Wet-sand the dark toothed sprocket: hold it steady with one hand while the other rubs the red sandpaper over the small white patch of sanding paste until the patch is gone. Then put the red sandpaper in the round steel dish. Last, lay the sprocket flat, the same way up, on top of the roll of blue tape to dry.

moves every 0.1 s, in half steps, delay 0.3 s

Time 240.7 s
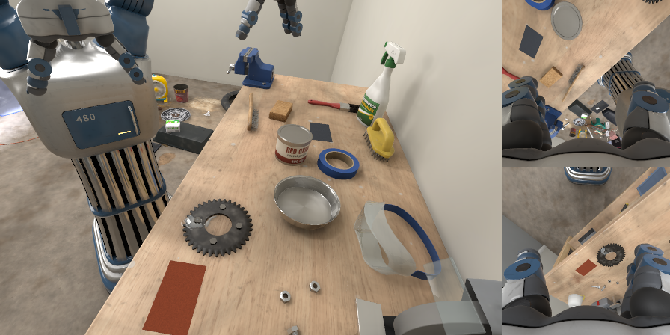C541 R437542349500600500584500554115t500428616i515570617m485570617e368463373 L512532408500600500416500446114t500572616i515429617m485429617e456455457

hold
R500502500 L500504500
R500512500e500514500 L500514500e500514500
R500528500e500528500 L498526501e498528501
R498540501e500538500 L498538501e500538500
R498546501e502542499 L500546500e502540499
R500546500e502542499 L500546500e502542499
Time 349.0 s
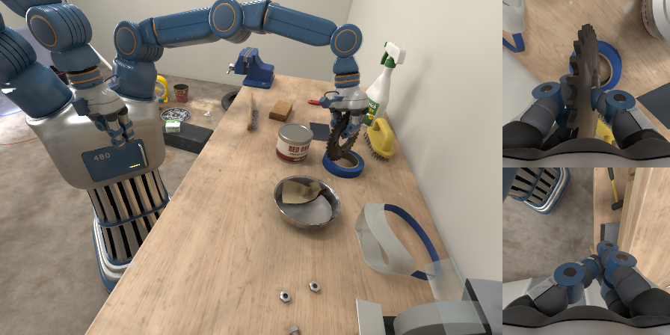C541 R426585370516598495593483468000t500510606i513523624m484522624e358484392 L569586392520593470449537578000t500504611i516494613m483500616e488536441

Ri499501500 L492496509505502503500t499488491i499512495m505513490
L494498505t499487490i499512493
L495498504501500502500t499487490
Rt500500499 Lt499485490i498513492m505515488
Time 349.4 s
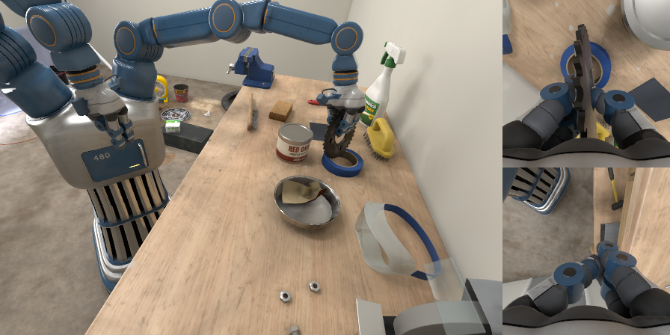C541 R426585370516598495593483468000t500510606i513522624m484522624e358484392 L567586395516595475448530580000t500504612i516497616m483501615e488536441

L498496501t499485489
Ri499502500 L500494500t499484488m505516487
Rt500501499 L500488500499498498500t499484488
L500480497497496497500t499484487
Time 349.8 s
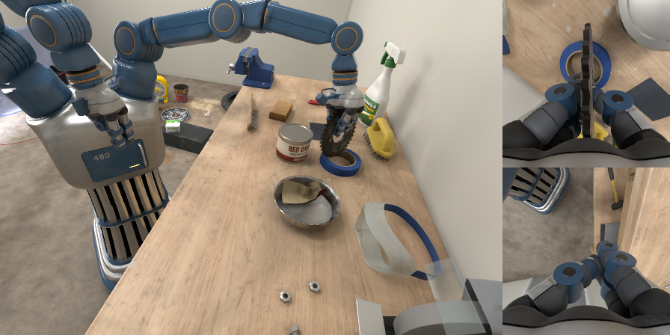C541 R426585370516598495593483468000t500510606i513523624m484522624e358484392 L567586396516596476448529580000t500504612i517498617m483500615e488536441

L503474495495494497500t499484487i497511492m505517486
L507474489493492495500t498484487
L513482484491492492500t498485487i495508494
L518488477489492491500t499485487i495507495m506516486
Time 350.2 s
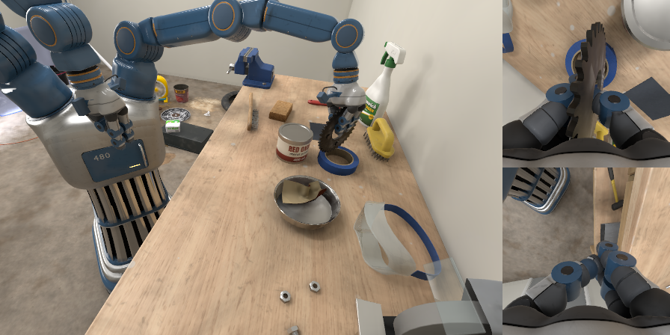C541 R426585370516598495593483468000t500509606i513523624m484522624e358484392 L567584395517595474447531579000t500502613i518500616m483500615e488535441

L519490476488490492500t499485486
L519492473488490492500t499485487i494507496m507515487
L521494475488490489500t499485486
L522494476487492488500t499484487
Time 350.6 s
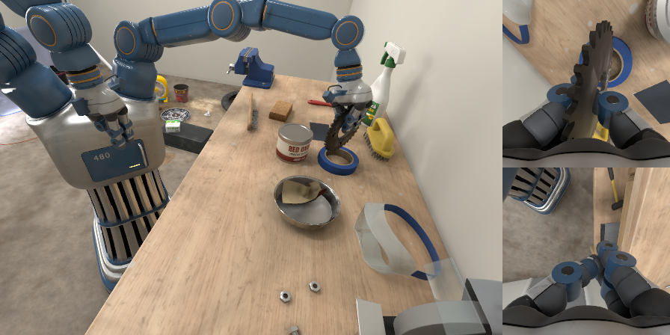C541 R426585370516598495593483468000t500509606i513523624m484522624e358484392 L571582391524592469444539573000t500501613i518501615m483502614e487535441

L522492479487494488500t499484486m502511490
L519496482488496489500t499484486
L516496484491496492500t499484485
L512494487494496492500t499485486m503511491
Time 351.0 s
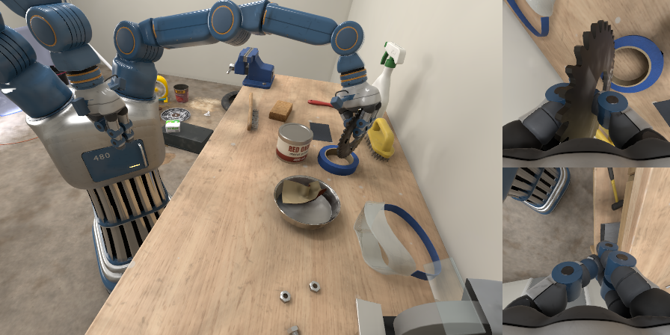C541 R426585370516598495593483468000t500509606i513523624m484522624e358484392 L576581385534586462443551564000t500500613i518501615m483502614e487537439

L508494491495496494500t499485486i493507495m503510492
L505494496496498495500t499485486
L502496499t499485486
hold
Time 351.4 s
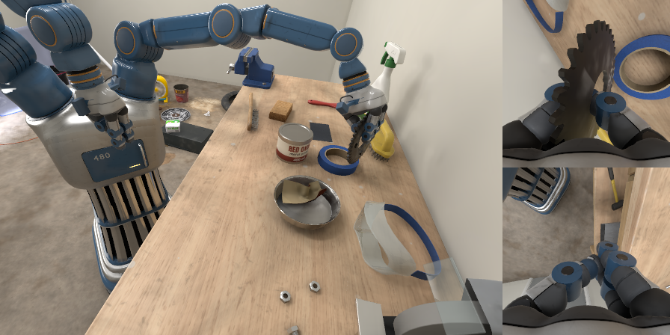C541 R426585370516598495593483468000t500509606i513523624m484522624e358484392 L579581381540581458444558559000t500498612i518500615m482503613e488539438

hold
Li493507496
Lt500486487i493505497m503510493
L494500505t500488489i492503498m503508495
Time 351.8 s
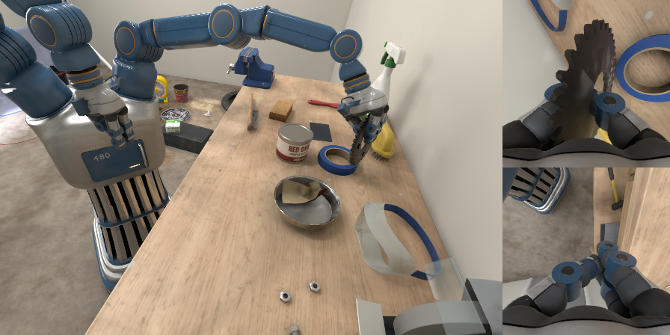C541 R426585370516598495593483468000t500509606i513523624m484522624e358484392 L580581381542580457445560558000t500498612i518500615m482503613e488539438

L491508508t500489491i492502499m503506496
Ri499497499 L494508508t500490492i492500500m504507495
Ri499501500 L495508507m504506496
L495508504t500491492m504505496
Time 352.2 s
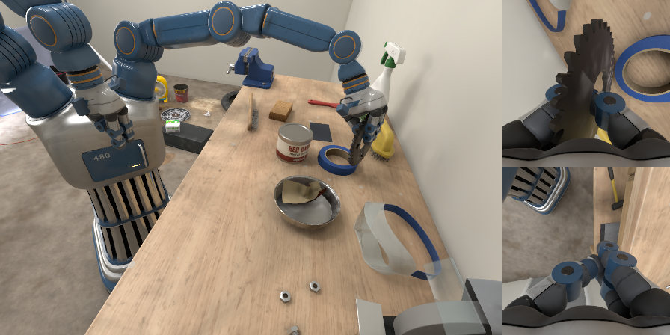C541 R426585370516598495593483468000t500509606i513523624m484522624e358484392 L580582381541580457445560558000t500498612i518499616m482502614e488538439

L497506503t500491493
L491504508t500495497i493502499m505506496
L484506516
L483504520i498506496m503504497
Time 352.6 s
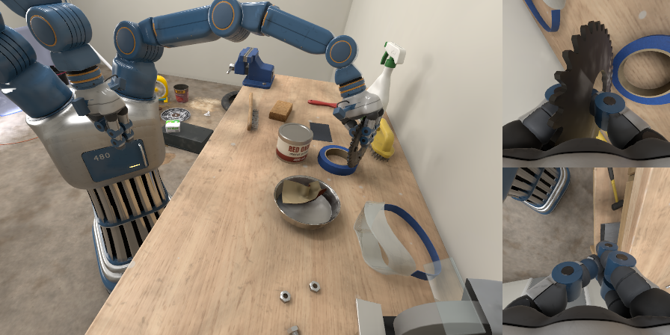C541 R426585370516598495593483468000t500509606i513522624m484522624e358484392 L579585382542580457445560558000t500499613i517498616m481502615e487535441

L481504521t500495496
L481506518
Ri500502500 L480508520i497505497
L480512520
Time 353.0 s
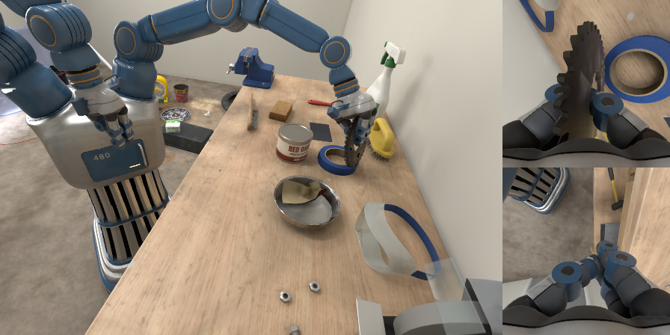C541 R426585370516598495593483468000t500509606i513523624m484522624e358484392 L576586385542580457445560558000t500499613i518499616m481501615e486530445

L480516520
Ri499502500 L483520520t500496497e500490521
Ri499502500 L486518517
Ri499502500 L488516513t500509503i497494503m504493504
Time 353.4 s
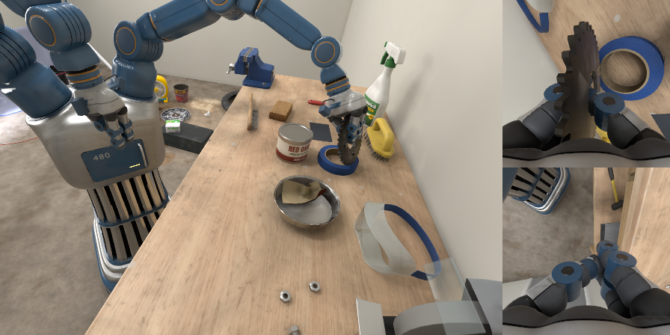C541 R426585370517598495593483468000t500509606i514523624m484522624e358484392 L572587389543579456446561557000t500499613i518498617m481500616e485523449

Ri499502500 L488514507498500501500t500499497i497504498m504504498
Ri499502500 L494508505t500495496
Ri499502500 Lt500494497
Ri499502500 L500504500
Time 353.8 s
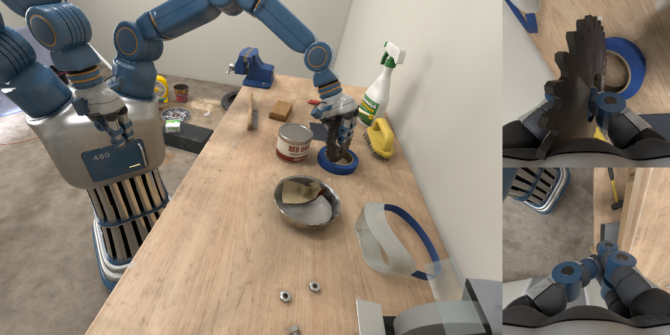C541 R426585370517598495593483468000t500509606i514523624m484522624e358484392 L569591393542580457445560558000t500501613i519499616m481500615e484521453

Ri499502500 Lt500497499i497502499m503502499
Ri499502500 Lt500501501i497498501m503498501
Ri499502500 Lt500502501i497498501
Ri499502500 Lt500502501
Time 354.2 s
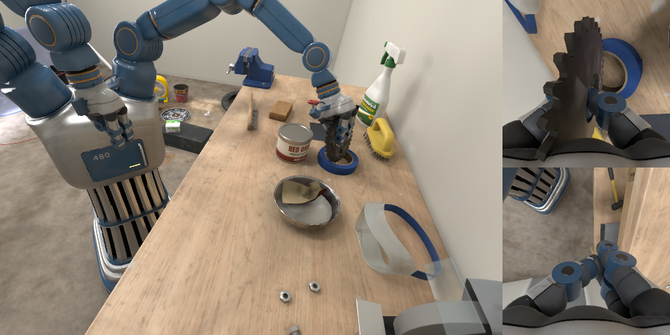C541 R426585370517598495593483468000t500509606i514523624m484522624e358484392 L568591393542580456445561557000t500500613i519500615m481501615e484520455

Ri499502500 Lm502499501
Ri499502500 Li498498501
Ri499502500
Ri499502500
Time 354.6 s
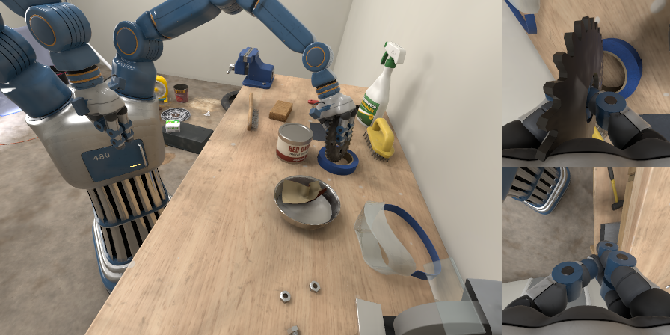C541 R426585370517598495593483468000t500509606i514523624m484522624e358484392 L568591393542580456445561557000t500501614i519499616m481500615e484520455

Ri499502500
Ri499502500
Ri499502500
Ri499502500
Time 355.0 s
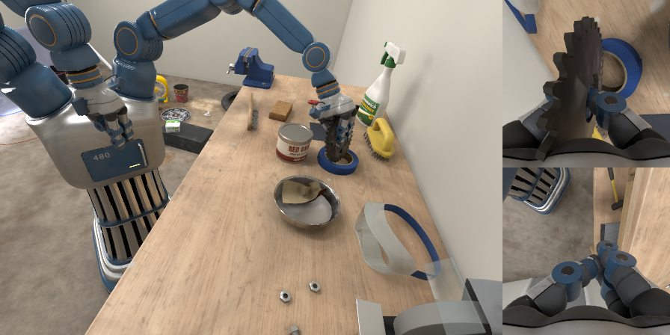C541 R426585370517598495593483468000t500509606i514523624m484522624e358484392 L568591393542580456445560557000t500501614i519499616m481500616e484520455

Ri499502500
Ri499502500
Li498498501m502499501
hold
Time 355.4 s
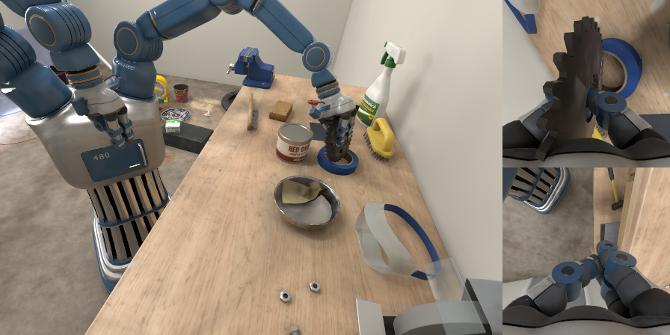C541 R426585370517598495593483468000t500509606i514523624m484522624e358484392 L568591393542580456445560557000t500501614i519499616m481500616e484520455

Lm501499501
Lt500502501
hold
hold
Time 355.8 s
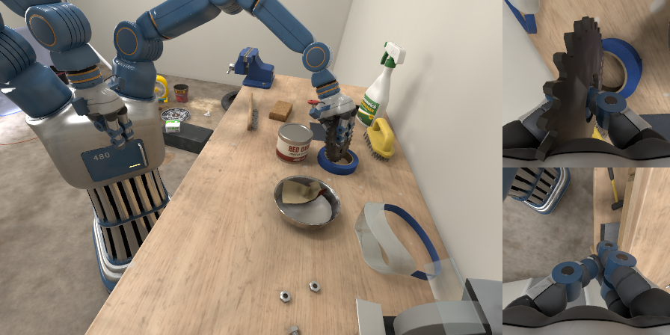C541 R426585370517598495593483468000t500509606i514523624m484522624e358484392 L568591393542580456445560557000t500501614i519499616m481500616e484520455

hold
hold
hold
hold
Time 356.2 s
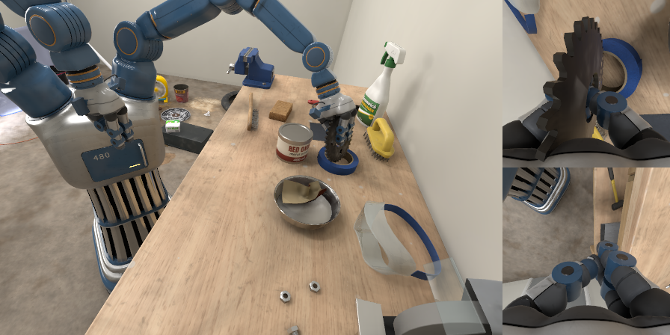C541 R426585370517598495593483468000t500509606i514523624m484522624e358484392 L568591393542580456445560557000t500501614i519499616m481500616e484520455

hold
Li499498501
hold
hold
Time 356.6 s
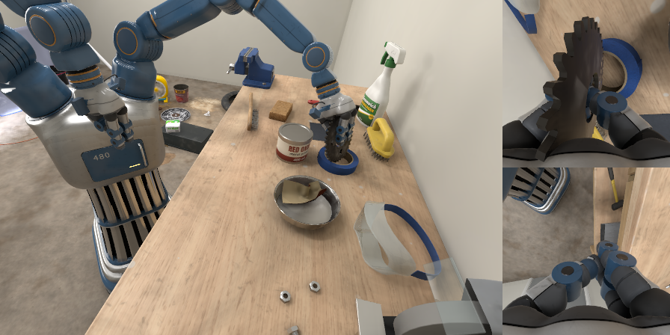C541 R426585370517598495593483468000t500509606i514523624m484522624e358484392 L568591393542580456445560557000t500501614i519499616m481500616e484520455

Li498498501
hold
hold
hold
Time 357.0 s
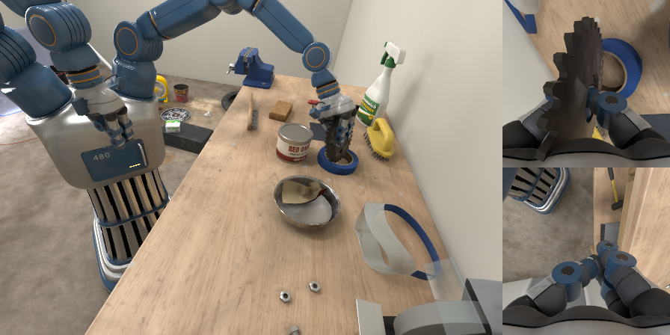C541 R426585370517598495593483468000t500509606i514523624m484522624e358484392 L568591393542580456445560557000t500501614i520499616m481500616e484520455

hold
hold
hold
Rt500502499i499501500
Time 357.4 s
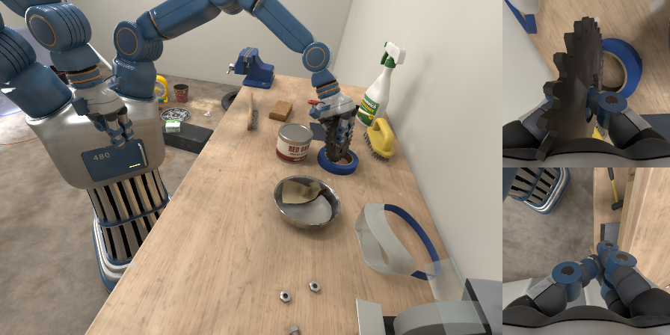C541 R426585370517598495593483468000t500509606i514523624m484522624e358484392 L568591393542580456445560557000t500501614i520499616m481500616e484520455

hold
hold
hold
hold
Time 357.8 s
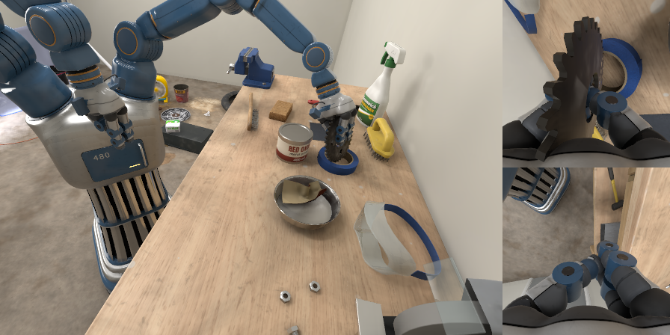C541 R426585370517598495593483468000t500510607i514523624m484522624e358484392 L568591393542580456445560557000t500501614i520499616m481500616e484520455

hold
Rt500500499
hold
hold
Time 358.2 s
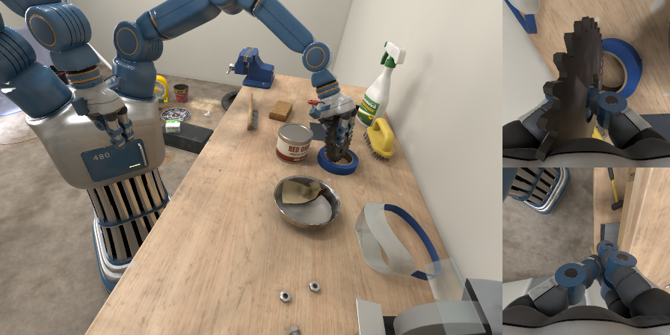C541 R426585370517598495593483468000t500510606i514523624m484522624e358484392 L568591393542580456445560557000t500501614i520499616m481500616e484520455

Rt500499501
Rt500498502
Rt500502499
Lm501498501
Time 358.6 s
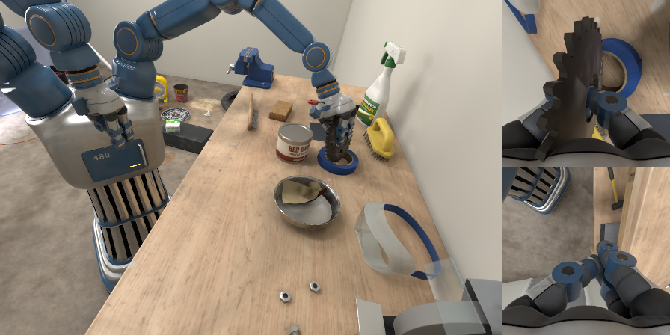C541 R426585370517598495593483468000t500509606i514523624m484522624e358484392 L568591393542580456445560557000t500501614i520499616m481500616e484520455

hold
hold
Rt500501499 L500502500i500498501m499498501
Rt500500499 L500500500t500509504i500491504m499491504
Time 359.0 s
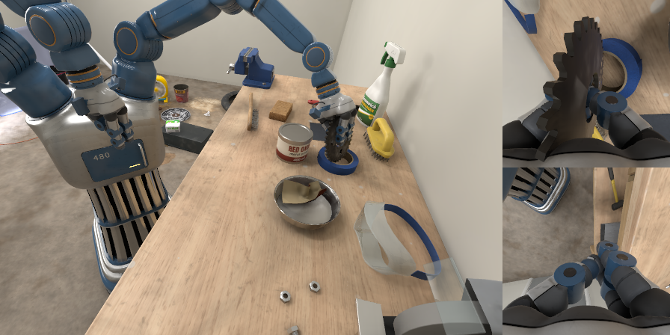C541 R426585370517598495593483468000t500510607i514523624m484522624e358484392 L568591393542580456445560557000t500501614i520499616m480500616e484520455

Lt500526508i499473508m499472508
Rt500501499 Lt500542505i499455504m499454504
Rt500499501 Lt500545501i497455501m502454501
Rt500502499 Lt500537496i497466496m504465496
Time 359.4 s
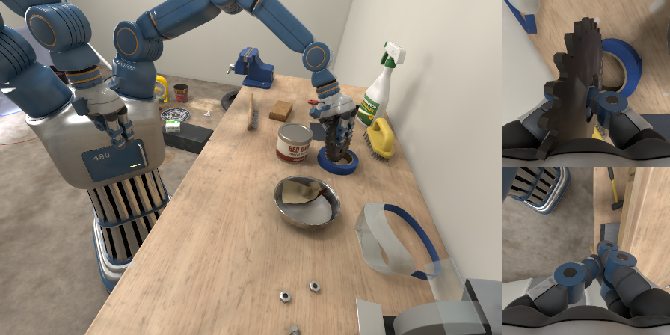C541 R426585370517598495593483468000t500510607i514523624m484522624e358484392 L568591393541580456445560557000t500502614i520498616m480499616e484520455

Rt500500501 Lt500521495
Rt500501499 Lt500511496i498486496m503486496
Rt500502498 Lt500504498
L500500500503500500500i499495498
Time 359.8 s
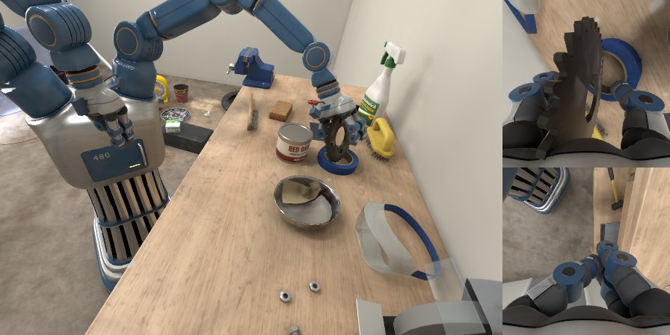C541 R426585370517598495593483468000t500509607i514523624m484522624e358484392 L568591393541580456445560557060t500544620i518461622m481461622e484520454

L500498500506498500500m501498499
Rt500501499i499497499 L499496498507498502500
L497492500508500504500
Ri499501500 L498490501510498505500m501500500
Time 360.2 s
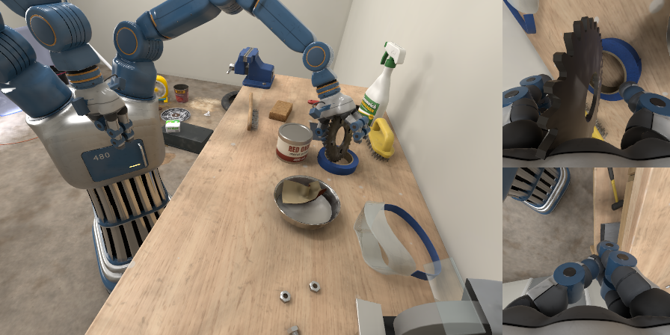C541 R426585370517598495593483468000t500510606i514523624m484522624e358484392 L568591393541580457444559558084t500554616i516448618m483448618e484520454

Rt500501499 L497490500512498505500
L499488498515498506500
Ri499502500 L499484496517496504500
Ri499502500 L500484494518494503500
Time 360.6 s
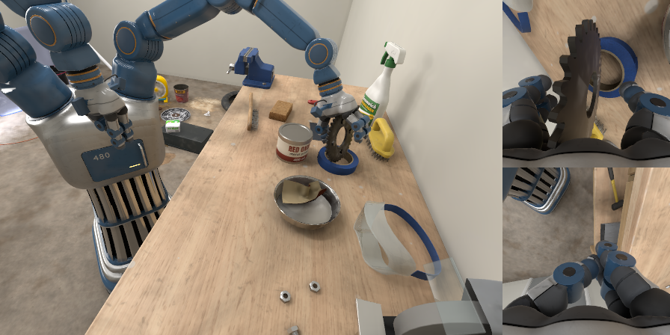C541 R426585370517598495593483468000t500510607i514521624m484522624e358484392 L568590393540584462442555561084t500554616i516447617m484447618e483520451

Rt500500499 L502482496520494502500
L499482496520494502500
Rt500501499 L497482497517494501500
Rt500498501i499502500 L496482495516494500500
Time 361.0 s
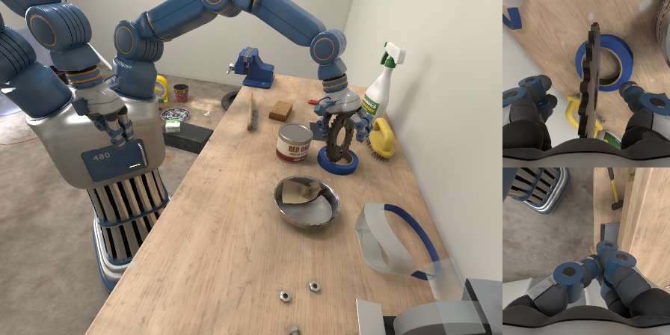C541 R426585370517598495593483468000t500510607i514522624m484522624e358484392 L568587392538589476438544566084t500554616i516447617m485447618e482521444

Rt500502499 L496482493514494498500
L496480493513494497500
L495480494510494497500t500499500
Rt500501499 L493480495508496494500
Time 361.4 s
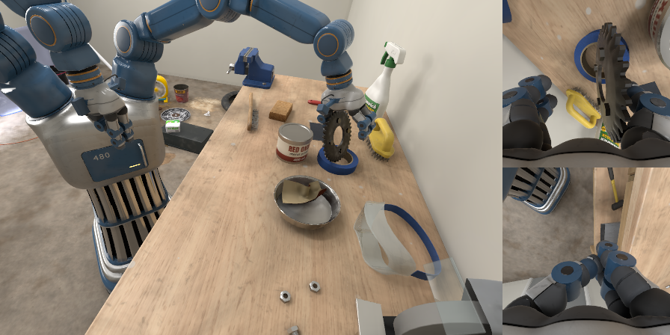C541 R426585370517598495593483468000t500509607i514522624m484522624e358484392 L567583391538592489435535568084t500554616i516447617m485447618e481524437

L493482495504498492500
L492482496499500490500
L492484499498500488500
Rt500499501 L492486499498500488500
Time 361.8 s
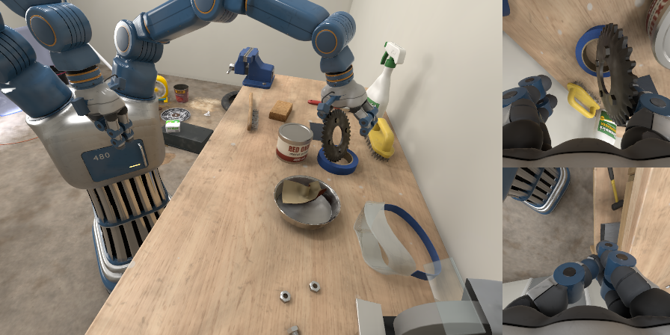C541 R426585370517598495593483468000t500510607i514522624m484522624e358484392 L566579390542591497434532568084t500554616i516447617m485447618e479523433

L493490498498500491500
Rt500499501 L494494500499500496500
L496494498500500497500
Rt500500499 L497496500500500497500
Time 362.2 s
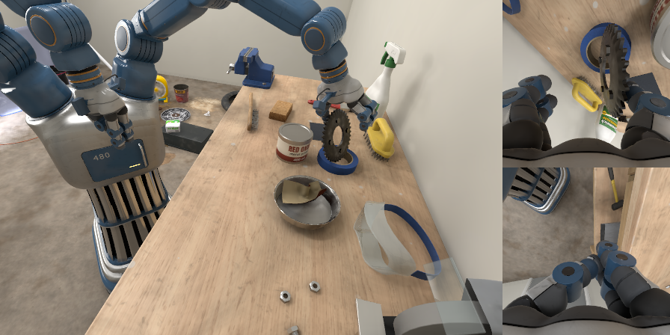C541 R426585370517598495593483468000t500509607i514522624m484522624e358484392 L564575389549587496437539567084t500554616i516447617m485447618e475516434

hold
Rt500499500
Rt500502499i499502500
Li499503500m500502500
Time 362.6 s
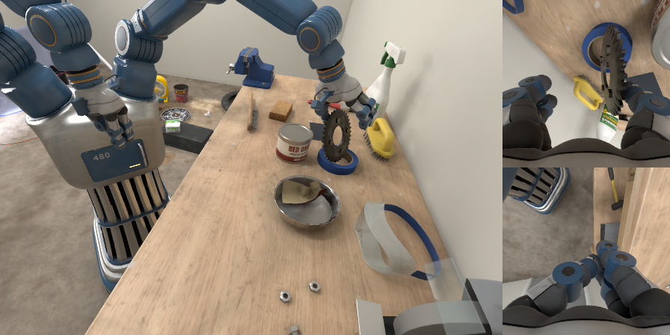C541 R426585370517598495593483468000t500509607i514522624m484522624e358484392 L564575389551586496438540567084t500554616i516447617m485447618e473514434

L500498503496500501500i499505500m500504500
L498498507494500502500
L499500508491502505500i500505500m500505500
L502500509491506508500i500505500m500505500
